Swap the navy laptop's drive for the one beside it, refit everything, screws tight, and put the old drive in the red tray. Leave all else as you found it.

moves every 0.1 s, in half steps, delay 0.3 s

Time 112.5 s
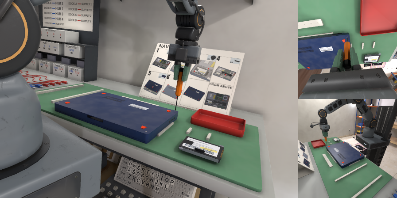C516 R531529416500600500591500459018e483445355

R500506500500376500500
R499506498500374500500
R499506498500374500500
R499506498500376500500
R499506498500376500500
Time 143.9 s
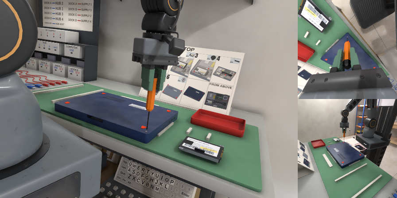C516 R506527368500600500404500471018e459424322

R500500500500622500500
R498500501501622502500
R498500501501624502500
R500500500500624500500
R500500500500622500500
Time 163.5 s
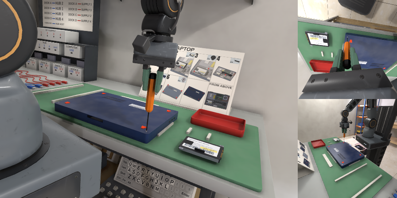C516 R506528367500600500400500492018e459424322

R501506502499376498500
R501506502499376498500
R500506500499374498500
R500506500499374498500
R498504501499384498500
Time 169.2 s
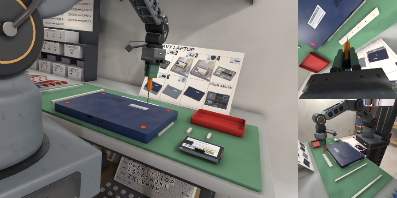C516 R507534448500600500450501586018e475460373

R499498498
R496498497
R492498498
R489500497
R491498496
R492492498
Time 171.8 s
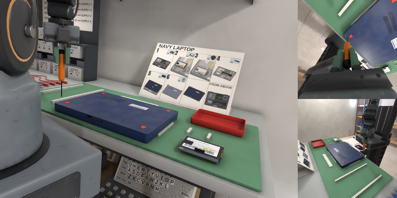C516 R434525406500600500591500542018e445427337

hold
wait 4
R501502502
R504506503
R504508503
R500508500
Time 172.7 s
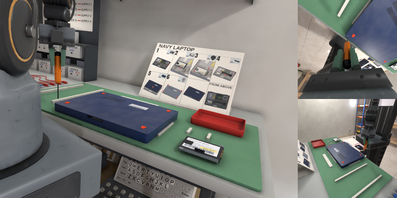C516 R433526406500600500593500536018e444427338

R500508500
R500506500
R500504500
R500502500
R500504500
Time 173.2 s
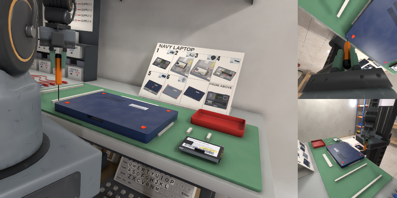C516 R434528406500600500593500537018e444428339

R500504500500492500500
R500504500500450500500
R499504498500406500500
R499504498500382500500
R501504497500376500500
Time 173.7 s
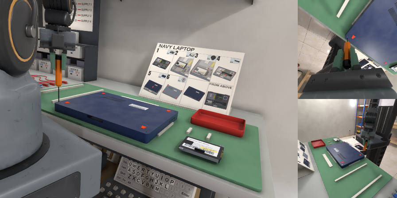C516 R433529406500600500591500542018e444428339

R502504499500376500500
R502504499500376500500
R502504499500376500500
R501504497500376500500
R502504499500376500500
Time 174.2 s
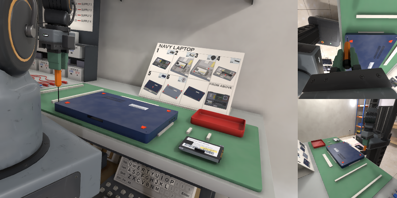C516 R433529406500600500508500600018e444428339

R502504499501374497500
R502504499501376497500
R502504499502376499500
R503504501500376500500
R503504501499374498500
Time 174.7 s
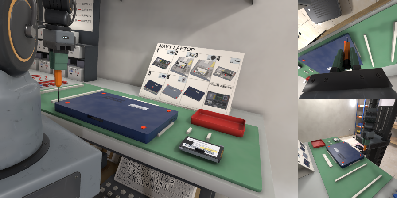C516 R433528406500600500413500550018e444428339

R501504502501376497500
R502504499502376499500
R503504501502376499500
R501504502502376499500
R501504502501376497500
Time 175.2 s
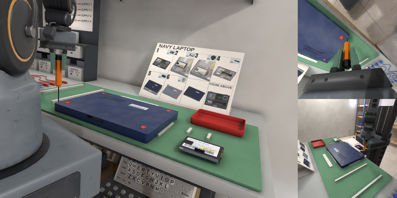C516 R434528406500600500417500444018e444428339

R501504502502374499500
R501504502502374499500
R501504502502376499500
R501504502502376499500
R500504500502376499500
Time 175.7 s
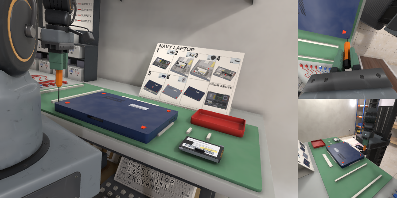C516 R434528406500600500515500401018e444428339

R500504500502376499500
R498504501502384499500
R500504500500424500500
R500504500500470500500
hold
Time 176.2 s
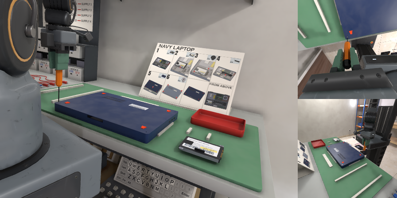C516 R434528406500600500595500469018e444428339

hold
R500498500
R500494500500508500500
R500494500500550500500
R502496499500594500500
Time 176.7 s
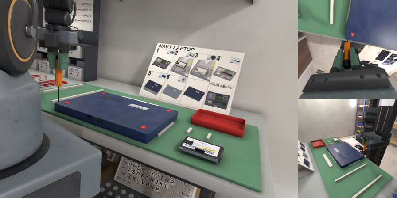C516 R434528406500600500600500492018e444428339

R503498501500618500500
R503500501500622500500
R500500500500622500500
R499500498498622501500
R501500497498622501500
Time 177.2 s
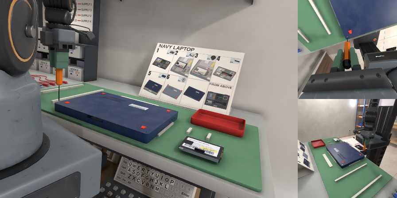C516 R434527406500600500572500431018e444427338

R502500499500624500500
R500500500500624500500
R499500498500624500500
R499500498500622500500
R500500500500622500500
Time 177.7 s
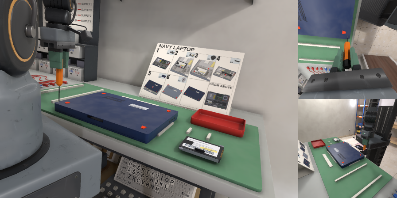C516 R434528406500600500459500409018e444427338

R500500500501622502500
R500500500501624502500
R499498498498624501500
R499498498498624501500
R498500501500622500500
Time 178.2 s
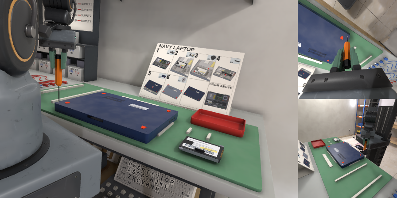C516 R434528406500600500400500497018e444427338

R498500501500622500500
R498500501500624500500
R500500500500624500500
R500500500500622500500
R501500502501622502500
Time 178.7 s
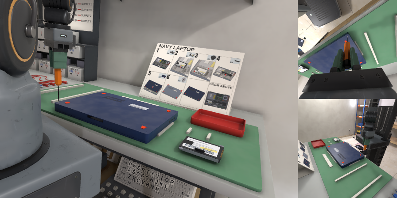C516 R433528406500600500454500589018e444427338

R501500502501624502500
R500500500500624500500
R500498500500624500500
R501500502500614500500
R501504502500572500500
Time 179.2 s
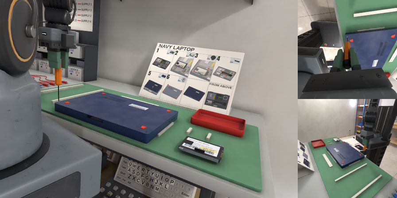C516 R433528406500600500560500580018e444428338

R500508500500520500500
R499506498500456500500
R499504498500406500500
R500504500500382500500
R500506500500376500500
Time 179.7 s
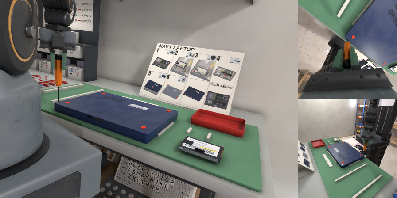C516 R433528406500600500587500549018e444428339

R502506499500376500500
R501506497500374500500
R501506497500374500500
R502506499502376499500
R502506499501376497500
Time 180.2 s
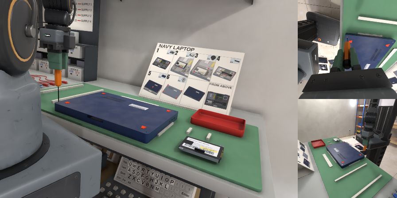C516 R433528406500600500496500600018e444428339

R502506499499374498500
R502506499499374498500
R502506499500376500500
R502506499502376499500
R503506501502376499500
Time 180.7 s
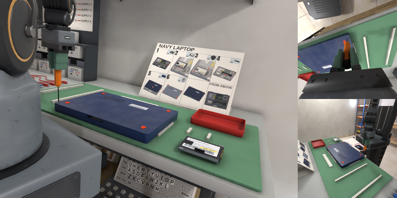C516 R434528406500600500408500540018e444428339

R501506502501374497500
R501506502501376497500
R501506502502376499500
R503506501500374500500
R501506502502374499500
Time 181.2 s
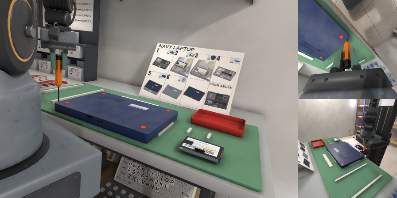C516 R434528406500600500424500435018e444428339

R501506502502376499500
R501506502502376499500
R501506502502376499500
R501506502502374499500
R500506500502374499500
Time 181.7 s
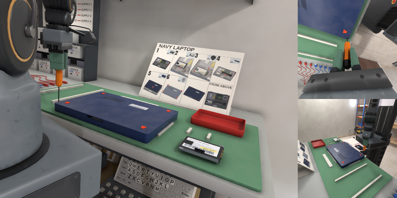C516 R434528406500600500515500401018e444428339

R498506501502376499500
R498506501502384499500
R500506500500424500500
R501506502500470500500
hold
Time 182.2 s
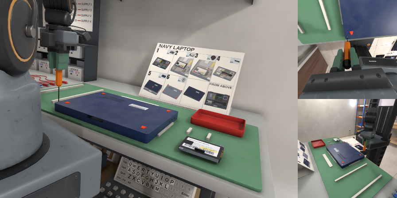C516 R434528406500600500598500479018e444428339

hold
R500500500
R500494500502508499500
R500492500500548500500
R502496499500594500500
R503500501500618500500
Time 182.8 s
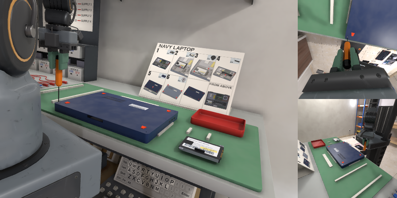C516 R434528406500600500600500491018e444428339

R502500499500622500500
R502498499500622500500
R502500499498624501500
R500500500499624503500
R499500498500622500500
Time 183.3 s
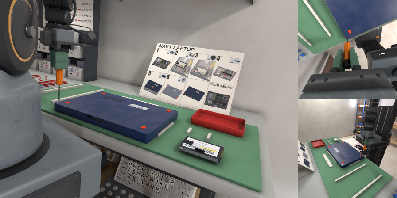C516 R434527406500600500556500417018e444427338

R499500498500622500500
R499500498500624500500
R500500500500624500500
R499500498500622500500
R499500498498622501500
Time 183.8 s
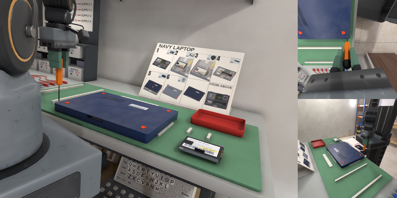C516 R434527406500600500449500414018e444427338

R500500500499624503500
R500500500500624500500
R500500500500624500500
R498500501500622500500
R500500500500622500500
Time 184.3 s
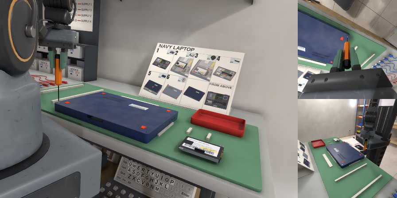C516 R434528406500600500400500508018e444427338

R500498500500624500500
R500498500501624502500
R498500501501622502500
R500500500500622500500
R500500500500624500500
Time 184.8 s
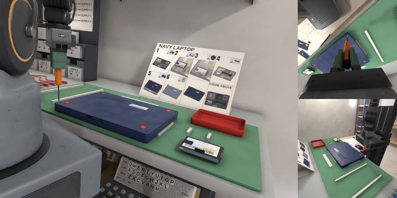C516 R434527406500600500464500593018e444427338

R501500502500624500500
R501500502498622501500
R501500502500614500500
R500504500500574500500
R499508498500520500500
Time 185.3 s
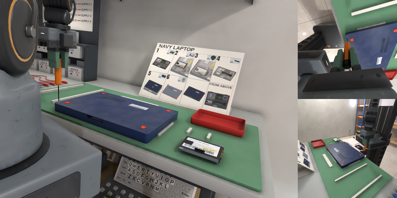C516 R434527406500600500568500573018e444428339

R500508500500456500500
R500504500500406500500
R500504500500380500500
R500506500500374500500
R499506498500374500500
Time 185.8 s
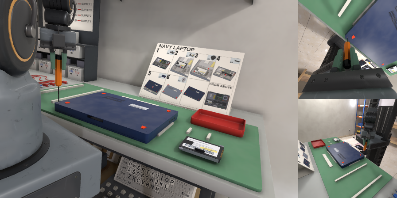C516 R433528406500600500582500557018e444428339

R499506498500376500500
R501506497500376500500
R502506499500374500500
R502506499500374500500
R502506499500374500500
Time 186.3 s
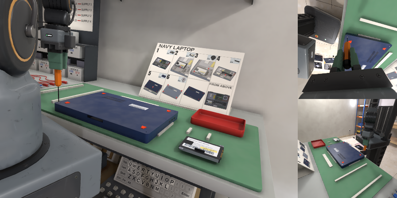C516 R433528406500600500485500599018e444428339

R502506499500374500500
R502506499500376500500
R502506499501376497500
R502506499501374497500
R503506501501374497500
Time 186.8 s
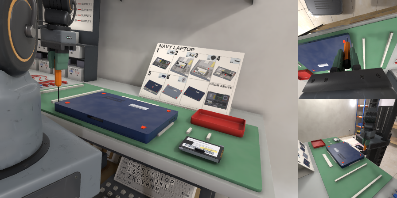C516 R434528406499600500404499530018e444428339

R503506501499374498500
R501506502499374498500
R501506502502374499500
R501506502502374499500
R501506502502374499500
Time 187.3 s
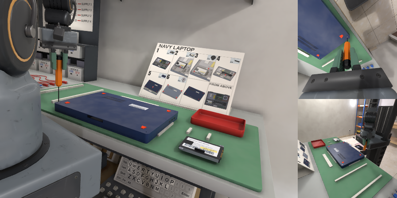C516 R434528406500600500432500427018e444428339

R501506502502374499500
R501506502502376499500
R501506502502376499500
R500506500502374499500
R500506500502374499500
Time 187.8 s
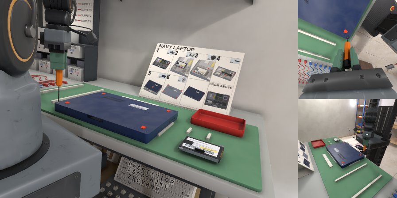C516 R434528406500600500536500407018e444428339

R500506500502382499500
R500506500500424500500
R501506502500470500500
hold
R500506500
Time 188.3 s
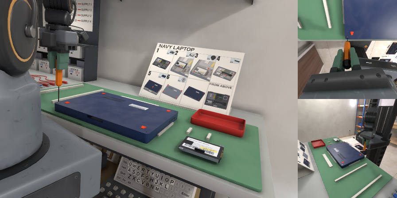C516 R434528406500600500599500486018e444428339

R500504500
R500498500
R500494500500506500500
R500492500500548500500
R502496499500594500500
R502500499500618500500
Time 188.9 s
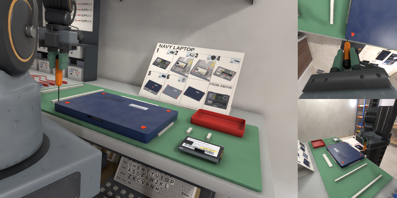C516 R434528406500600500599500490018e444428339

R502500499500622500500
R500498500498622501500
R500500500498622501500
R502500499500624500500
R502500499500624500500
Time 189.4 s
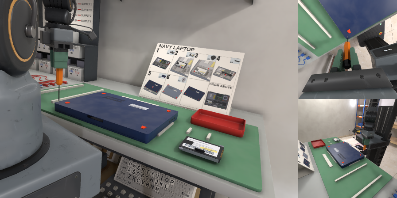C516 R434527406500600500546500411018e445427338

R499500498500624500500
R499500498498622501500
R499500498498622501500
R500500500500624500500
R500500500500624500500
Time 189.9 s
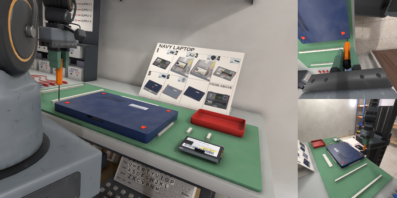C516 R434527406500600500440500420018e444427338

R500500500500624500500
R499500498500624500500
R497500499500622500500
R498500501501622502500
R500498500501622502500
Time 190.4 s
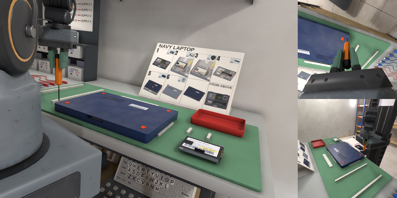C516 R434527406500600500402500520018e444427338

R500498500500624500500
R500500500498624501500
R499500503500624500500
R501500502500624500500
R500500500500622500500
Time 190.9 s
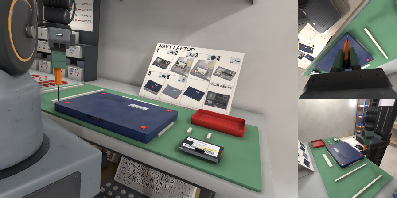C516 R433527406500600500475500597018e444427338

R500500500501622502500
R501500502500622500500
R501500502500616500500
R500504500500574500500
R500508500500520500500
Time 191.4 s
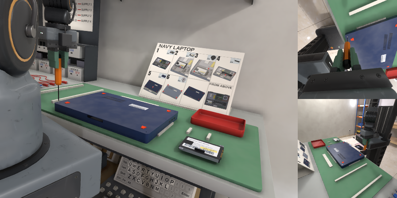C516 R434527406500600500576500565018e444427338

R500506500500454500500
R500504500500406500500
R499504498500382500500
R499504498500376500500
R501504497500374500500
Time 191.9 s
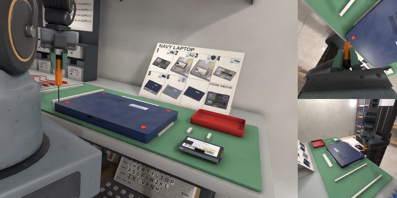C516 R433528406500600500575500566018e444428339

R501504497500374500500
R502504499500376500500
R502504499500376500500
R502504499500376500500
R502504499501374497500
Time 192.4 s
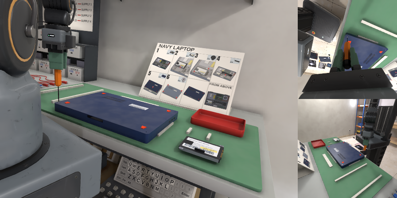C516 R433528406500600500474500597018e444428339

R502504499501374497500
R502504499499376498500
R503504501500376500500
R503504501500374500500
R502504499502374499500
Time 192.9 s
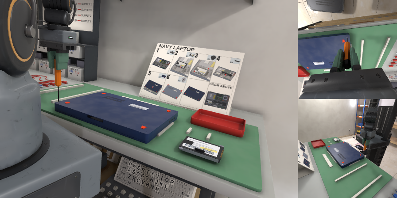C516 R434528406500600500402500519018e444428339

R500504500501376497500
R501504502501376497500
R501504502500374500500
R503504501500374500500
R501504502502376499500
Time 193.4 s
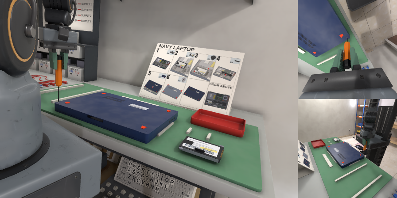C516 R434528406500600500440500420018e444428339

R500504500502376499500
R501504502502374499500
R501504502502374499500
R500504500502376499500
R500504500502376499500
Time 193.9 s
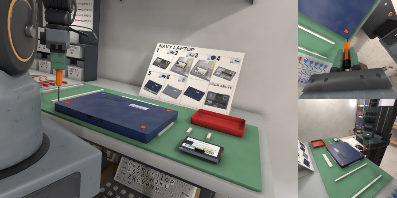C516 R434528406500600500547500411018e444428339

R498504501500382500500
R500504500500424500500
R500504500500470500500
hold
hold
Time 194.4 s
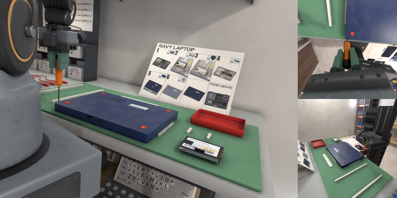C516 R434528406500600500599500489018e444428339

R500498500
R500494500500508500500
R500492500500548500500
R502496499500594500500
R502498499500618500500
R502500499500622500500
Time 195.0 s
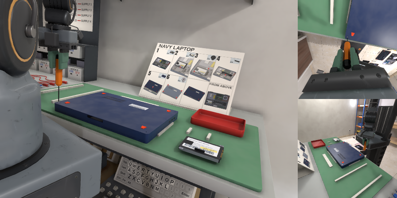C516 R434527406500600500599500486018e444428338

R500500500500622500500
R500500500500624500500
R500500500500624500500
R502500499498622501500
R501500497498622501500
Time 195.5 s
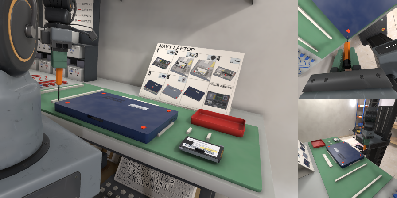C516 R434527406500600500536500407018e444427338

R499500498500624500500
R499500498500624500500
R500500500500622500500
R500500500500622500500
R500500500500616500500
